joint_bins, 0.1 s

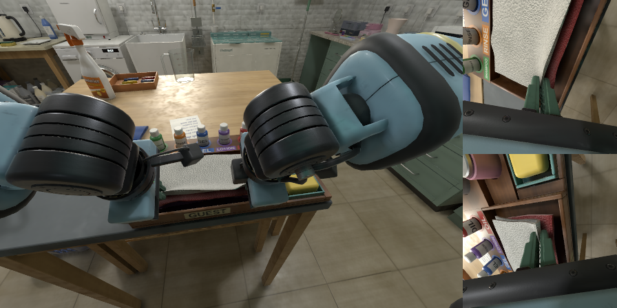R joints 146 30 -96 129 -98 85 9, 451 -86 52, 43 0 -90, -90 0 -43, 4. L joints 141 32 -91 129 80 -91 7, 455 97 53, 43 1 -90, -90 1 -43, 4. Torso joints 281. Base. Head -9 42. Camera 234 -13 339, 73 -11 -67, -15 -99 0

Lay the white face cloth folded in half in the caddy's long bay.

128 128 128 129 128 128 129 0 128 128 128 128 128 128 128 0 128 128 128 128 128 128
